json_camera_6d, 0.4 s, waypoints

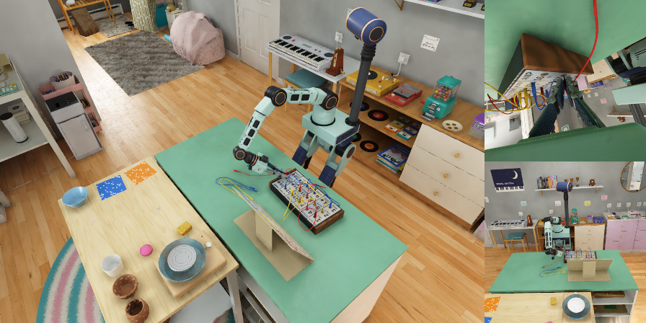R 227 73 1744, 86 42 28, 10 -69 72, 8. Base. Camera 1342, -6 -73 -68
{"arm": {"position": [0.227, 0.073, 1.744], "rotation": [-0.494, 0.595, 0.634, 0.100, -0.686, 0.721], "gripper": 0.008}, "base": [0.000, 0.000, 0.000]}

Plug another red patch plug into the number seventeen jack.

{"arm": {"position": [0.228, 0.071, 1.742], "rotation": [-0.663, 0.494, 0.562, 0.105, -0.682, 0.724], "gripper": 0.000}, "base": [0.000, 0.000, 0.000]}
